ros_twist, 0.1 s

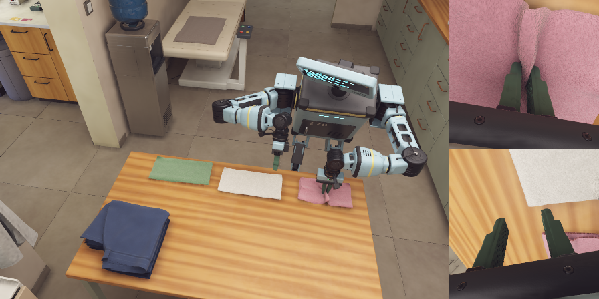R 461 -232 953, 42 1 -91, -91 4 -42, 40. L 445 11 819, 1 0 -100, -1 -100 0, 8. Base. Camera 1504 -236 2033, -70 -16 -69, -22 98 0

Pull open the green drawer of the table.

right_twist: {linear: {x: 0.000, y: 0.000, z: 0.000}, angular: {x: 0.00, y: 0.00, z: 0.00}}
right_gripper: {position: 0.040}
left_twist: {linear: {x: 0.000, y: -0.001, z: 0.025}, angular: {x: 0.00, y: 0.00, z: 0.00}}
left_gripper: {position: 0.005}
cmd_vel: {linear: {x: 0.000, y: 0.000}, angular: {z: 0.00}}
